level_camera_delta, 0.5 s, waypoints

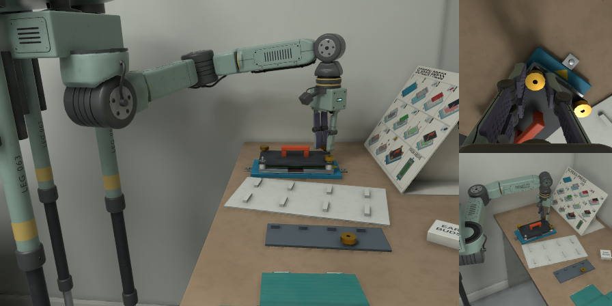R 248 274 962, 0 100 0, 46 0 -89, 23. Base. Camera 339, -1 29 96, 100 4 0

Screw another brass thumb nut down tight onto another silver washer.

R501500499500547500492 B500500500
